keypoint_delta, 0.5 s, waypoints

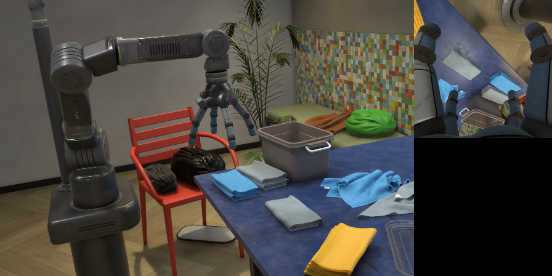R 8 349 1233, 0 100 0, -27 0 96, 150, tips 0 -86 147, 86 0 147, 0 86 147, -86 0 147. Camera 1400, -3 27 96, 100 10 0

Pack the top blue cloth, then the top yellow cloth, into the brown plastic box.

R503515530495499518505499482t500512500i488500500m500488500r512500500
